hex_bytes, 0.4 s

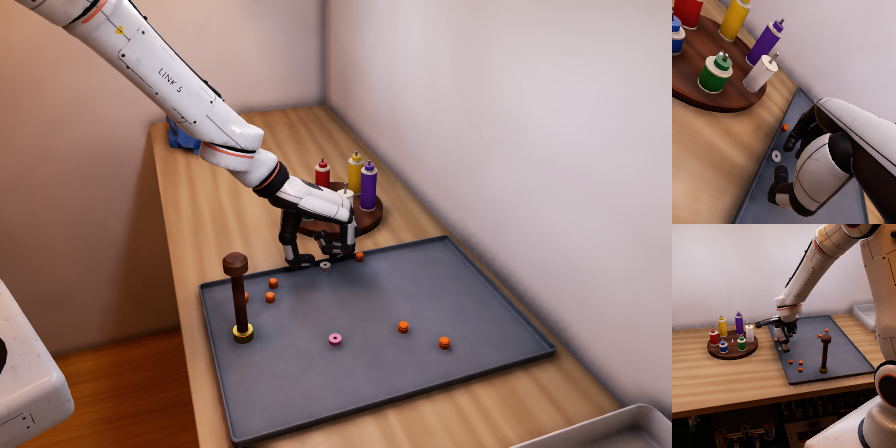R -19 578 789, 8 99 -13, 93 -3 37, 12, tips 24 42 155, 25 90 156, 9 61 105, -14 57 94, -31 56 85. Base. Camera 603, 0 53 85, 100 -1 0

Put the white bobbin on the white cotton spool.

80E83980F800800800E81800800800800800800800800800800800800800800800800800800
